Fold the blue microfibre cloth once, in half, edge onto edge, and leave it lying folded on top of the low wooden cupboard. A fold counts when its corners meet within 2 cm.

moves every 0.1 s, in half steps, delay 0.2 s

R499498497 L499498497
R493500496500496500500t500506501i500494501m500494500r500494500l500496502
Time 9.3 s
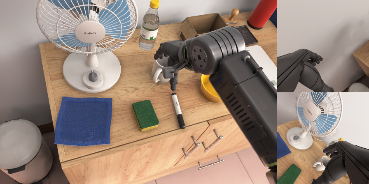C557 R531616343500600500467500594081t513490603i518589604m503590605r489590602l476588586e569585254 L410594357500600500533500406081t513510603i518411604m503410605r489410602l476412586e383557267

R485502495502492501500t500511501i500489501m500488500r500488500l500491504
R471508491502482501500t500511501i500487501m500488500r500488500
R457514489501474503500t500512500i500489500m500488500r500489500l500495503
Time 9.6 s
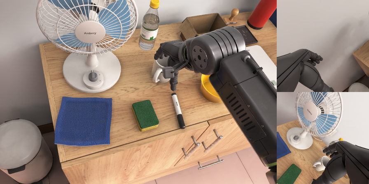C557 R531616343500600500467500594081t513491604i518587605m503588605r489588602l476587586e569585254 L410594357500600500533500406081t513510603i518411604m503410605r489410602l476412586e383557267

R445524487501466503500t500511500i500489500m500488500r500488500l501493502
R437532486503460505500t500512500i500490500m500488500r500488500l501489502
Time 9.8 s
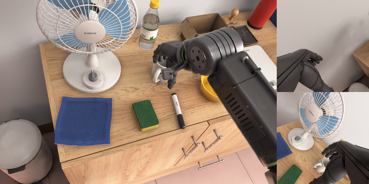C557 R530617343500600500463500593067t513499605i518578606m503579605r490579602l476580589e569585254 L410594357500600500533500406081t513510603i518411604m503410605r489410602l476412586e383557267

R435540486503456505500t500501500i500501500m500499500r500494500
R435544486503454505500t501514498i500494499m500497499r500495500l500492500
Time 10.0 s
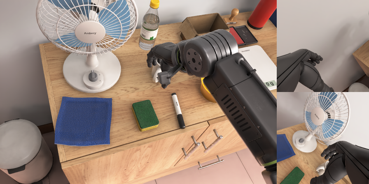C557 R526619342499600500455499589053t513506605i518571606m503572605r490572602l477577591e570587256 L410594357500600500533500406081t513510603i518411604m503410605r489410602l476412586e383557267

R439550487503454503500t500501500i500496500m500497500l500498500
R441552488503454503500t500503500i500495500m500495500r500497500l500497500
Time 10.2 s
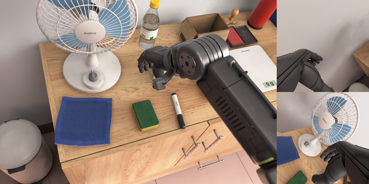C557 R520622341498600501445498584043t513511605i518567606m503567605r490566602l477570592e571590258 L410594357500600500533500406081t513510603i518411604m503410605r489410602l476412586e383557267

R445556487503454503500t500503500i500498500m500499500
R449560488503454505500t501521495i500489498m500496499l500498500
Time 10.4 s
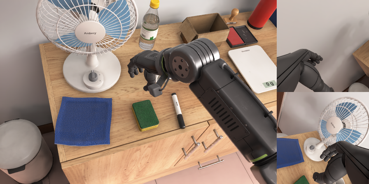C557 R515626340496600501435497576036t513517604i518564605m503566605r490564602l477566592e572593261 L410594357500600500533500406081t513510603i518411604m503410605r489410602l476412586e383557267

R451562489503454505500t500501500i500499500m500498500
R455564490503454505500
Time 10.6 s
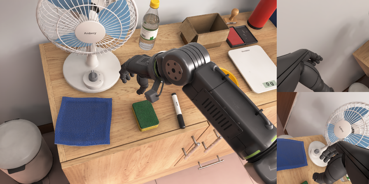C557 R511630340496600502426496567035t513516604i518563605m503564605r490563602l477565592e572596263 L410594357500600500533500406081t513510603i518411604m503410605r489410602l476412586e383557267

R459566489503454505500
R463568490503454505500
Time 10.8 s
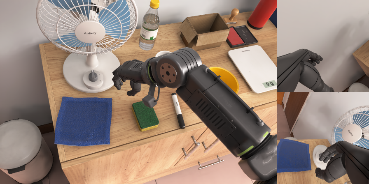C557 R507636339494600502418494556020t513527602i518557605m503562605r490563602l477565592e572599266 L410594357500600500533500406081t513510603i518411604m503410605r489410602l476412586e383557267

R467572492503454505500t500498500
R469574492503454503500
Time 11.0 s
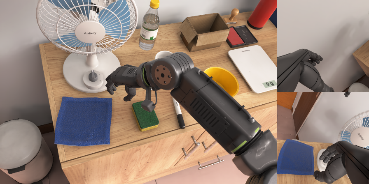C557 R504641338493600501411493545031t513518604i518561605m503562605r490563602l477565592e572602270 L410594357500600500533500406081t513510603i518411604m503410605r489410602l476412586e383557267

R473574492503454503500
R477576493503454503500
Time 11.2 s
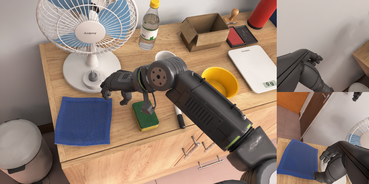C557 R501647338491600501406491533032t513517604i518562605m503562605r490563602l477565592e572604273 L410594357500600500533500406081t513510603i518411604m503410605r489410602l476412586e383557267

R481576494503458503500
R485576495503466503500
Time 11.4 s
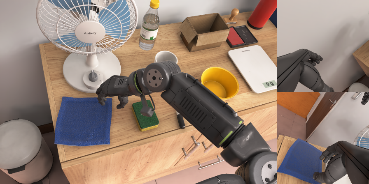C557 R499653338490599501403490521033t513517604i518562605m503562605r490563602l477565592e571608276 L410594357500600500533500406081t513510603i518411604m503410605r489410602l476412586e383557267

R491570495503478503500
R493558496502488501500
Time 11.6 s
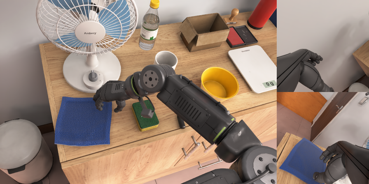C557 R497659337489599500401489509033t513517604i518562605m503562605r490563602l477565592e570611280 L410594357500600500533500406081t513510603i518411604m503410605r489410602l476412586e383557267

R497542497
hold
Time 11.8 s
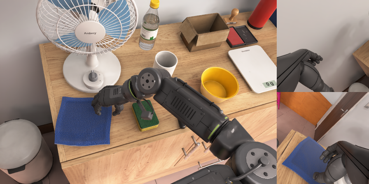C557 R496665337488599500401488501033t513517604i518562605m503562605r490563602l477565592e570613282 L410594357500600500533500406081t513510603i518411604m503410605r489410602l476412586e383557267

hold
hold
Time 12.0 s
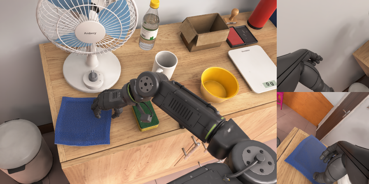C557 R496669337488599500401488499033t513517604i518562605m503562605r490563602l477565592e569615283 L410594357500600500533500406081t513510603i518411604m503410605r489410602l476412586e383557267

hold
hold
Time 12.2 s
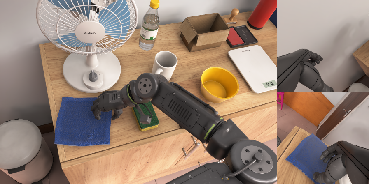C557 R496671337488599500401488498033t513517604i518562605m503562605r490563602l477565592e569615283 L410594357500600500533500406081t513510603i518411604m503410605r489410602l476412586e383557267

hold
hold
R497496495
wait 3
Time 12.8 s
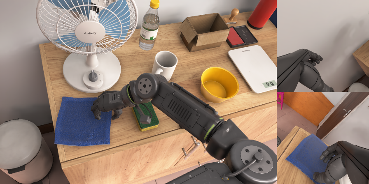C557 R496671337488599500401488499033t513517604i518562605m503562605r490563602l477565592e569615283 L410594357500600500533500406081t513510603i518411604m503410605r489410602l476412586e383557267

hold
R501506503
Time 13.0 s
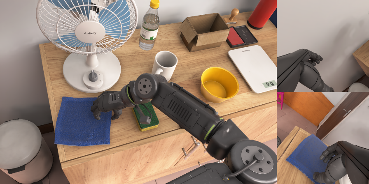C557 R496670337488599500401488499033t513517604i518562605m503562605r490563602l477565592e569615283 L410594357500600500533500406081t513510603i518411604m503410605r489410602l476412586e383557267

R505516506
R504528508
R503534505
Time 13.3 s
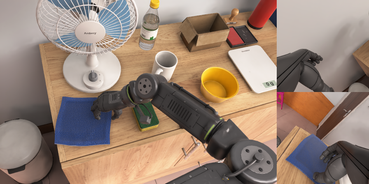C557 R496671337488599500401488499033t513517604i518562605m503562605r490563602l477565592e569615283 L410594357500600500533500406081t513510603i518411604m503410605r489410602l476412586e383557267

R501534503
R501530498500498500500
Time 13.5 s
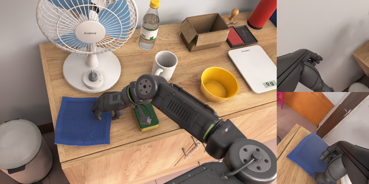C557 R496673338488599500401488498033t513517604i518562605m503562605r490563602l477565592e569616284 L410594357500600500533500406081t513510603i518411604m503410605r489410602l476412586e383557267

R499520497
hold
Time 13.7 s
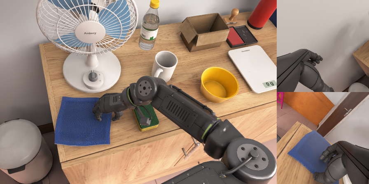C557 R496676338488599500401488498033t513517604i518562605m503562605r490563602l477565592e568617284 L410594357500600500533500406081t513510603i518411604m503410605r489410602l476412586e383557267

hold
hold
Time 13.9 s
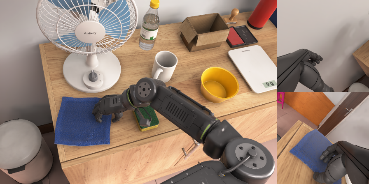C557 R496678338488599499401488498033t513517604i518562605m503562605r490563602l477565592e568618285 L410594357500600500533500406081t513510603i518411604m503410605r489410602l476412586e383557267

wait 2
R499500497
hold
R499502497
hold
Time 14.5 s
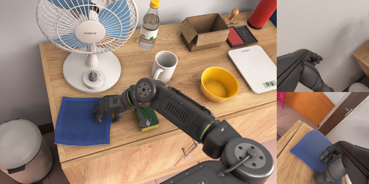C557 R496678338488599499401488498033t513517604i518562605m503562605r490563602l477565592e568618285 L410594357500600500533500406081t513510603i518411604m503410605r489410602l476412586e383557267

hold
R499500497t500505500i500495500m500495500r500495500l500495500
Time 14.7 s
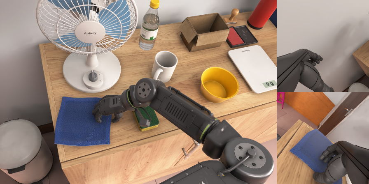C557 R496679338488599499401488498033t513517604i518562605m503562605r490563602l477565592e568618285 L410594357500600500533500406081t513510603i518411604m503410605r489410602l476412586e383557267

hold
Ri500494500m500495500r500495500l500495500
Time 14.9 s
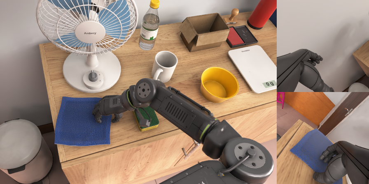C557 R496679338488599499401488498033t513517604i518562605m503562605r490563602l477565592e568618285 L410594357500600500533500406081t513510603i518411604m503410605r489410602l476412586e383557267

Rt500504500i500494500m500495500r500495500l500495500
R499500497i500494500m500495500r500495500l500495500
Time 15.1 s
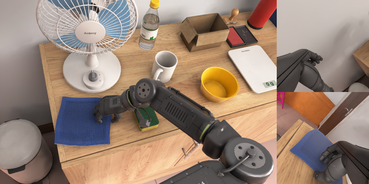C557 R496679338488599500401488498026t513520604i518558606m503558605r490559602l477561592e568618285 L410594357500600500533500406081t513510603i518411604m503410605r489410602l476412586e383557267

Rt500504500i500494500m500495500r500494500l500495500
R499502497t500504500i500494500m500495500r500494500l500495500
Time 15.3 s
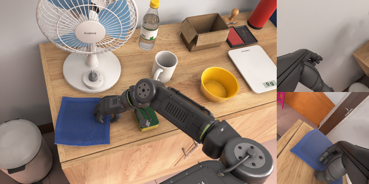C557 R496679338488599500401488498021t513522604i518555606m503556605r490556602l477558592e568618285 L410594357500600500533500406081t513510603i518411604m503410605r489410602l476412586e383557267

Rt500504500i500494500m500495500r500494500l500495500
Rt500504500i500493500m500495500r500494500l500495500
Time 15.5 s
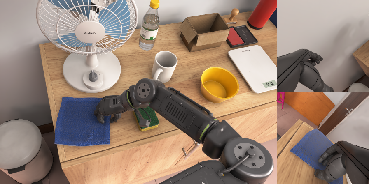C557 R496679338488599500401488498016t513524604i518551606m503552605r490553602l477555592e568618285 L410594357500600500533500406081t513510603i518411604m503410605r489410602l476412586e383557267

Rt500504500i500493499m500495500r500494500l500495500
R501502498t500505500i500492498m500495500r500494500l500495500
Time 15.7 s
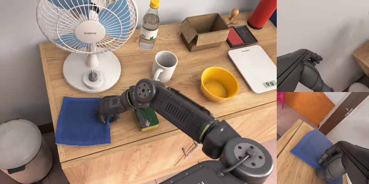C557 R496679338488599500401488498010t513526604i518548606m503550605r490549603l477552592e568618285 L410594357500600500533500406081t513510603i518411604m503410605r489410602l476412586e383557267

Rt500505500i500493498m500494500r500494500l500495500
Rt500506500m500494500r500495499l500495500
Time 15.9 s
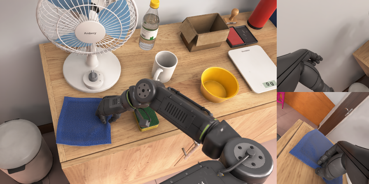C557 R496679338488599500401488498006t513528605i518545606m503547606r489545603l477549592e568618285 L410594357500600500533500406081t513510603i518411604m503410605r489410602l476412586e383557267

Rt500502499i499498499m500494499l501494500
Rt500508498i499494498m500497499
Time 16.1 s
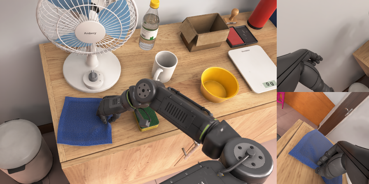C557 R496679338488599500401488498003t513528605i518543606m503544606r489542603l476545592e568618285 L410594357500600500533500406081t513510603i518411604m503410605r489410602l476412586e383557267

Rt501515495i499491496m500496497r500499500
Rt502522492i499488495m501495496
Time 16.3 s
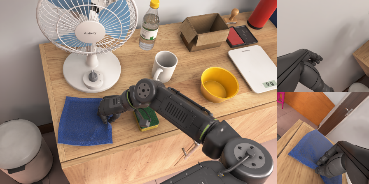C557 R496679338488599500401488498002t513528606i518543606m503542606r489539602l476542592e568618285 L410594357500600500533500406081t513510603i518411604m503410605r489410602l476412586e383557267

R499502497m501494497
hold
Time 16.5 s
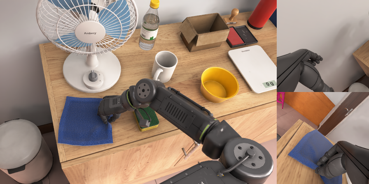C557 R496679338488599500401488498001t513529605i518543606m503542606r489538602l477540592e568618285 L410594357500600500533500406081t513510603i518411604m503410605r489410602l476412586e383557267

Ri493490496m500495498
hold
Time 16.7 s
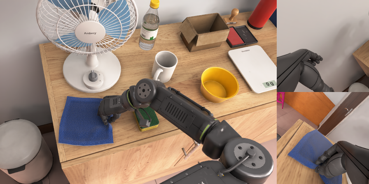C557 R496679338488599500401488498000t514530605i523541605m504541605r489538602l477540592e568618285 L411594357500600500533500406081t513510603i518411604m503410605r489410602l476412586e383557267

hold
Ri500488495
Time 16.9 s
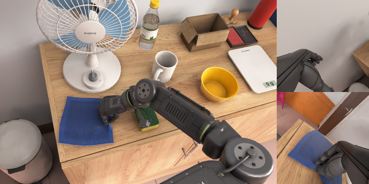C557 R496679338488599500401488498000t513530605i521541605m503541605r489538602l477540592e568618285 L410594357500600500533500406081t513510603i518411604m503410605r489410602l476412586e383557267

hold
hold
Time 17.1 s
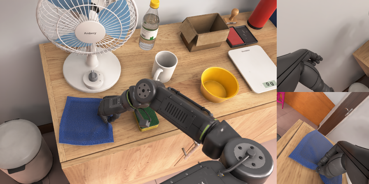C557 R496679338488599500401488498000t512530605i515542605m503541605r489538602l477540592e568618285 L410594357500600500533500406081t513510603i518411604m503410605r489410602l476412586e383557267

hold
R494490498501500498500
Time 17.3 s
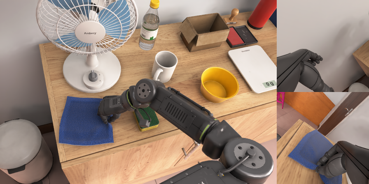C557 R496679338488599500401488498000t514530605i519542605m503541605r489538602l477540592e568618285 L410594357500600500533500406081t513510603i518411604m503410605r489410602l476412586e383557267

R486478498500500494500
R471462497500500485500
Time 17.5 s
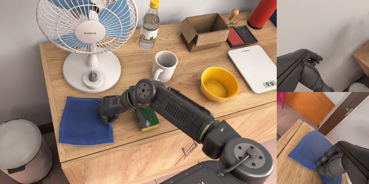C557 R496679338488599500401488498000t514530605i520541605m503541605r489538602l477540592e568618285 L410594357500600500533500406081t513510603i518411604m503410605r489410602l476412586e383557267

R457452497502502475500
R439450495500502466500
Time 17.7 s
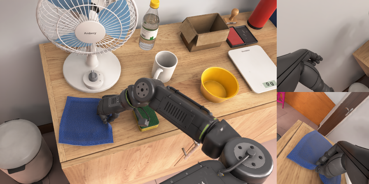C557 R495678338490599500401490498000t514530605i520541605m503540605r489538602l477540592e568618286 L410594357500600500533500406081t513510603i518411604m503410605r489410602l476412586e383557267

R425454497501502463500
R416466499503502459500
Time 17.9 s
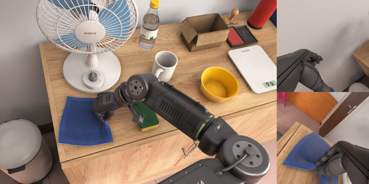C557 R492674338497600500400497498000t514530605i520541605m503540605r489538602l477540592e567619287 L410594357500600500533500406081t513510603i518411604m503410605r489410602l476412586e383557267

R410480499503504459500e419550596 L499500497
R408496498503504457500e405532602
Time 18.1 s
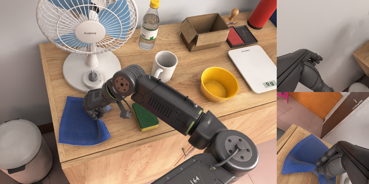C557 R486670337507600499400507498000t514530605i520541605m503540605r489538602l477540592e564623292 L410594357500600500533500406081t513510603i518411604m503410605r489410602l476412586e383557267

R409510496503502459500e400512598
R418524495503502465500e406500584
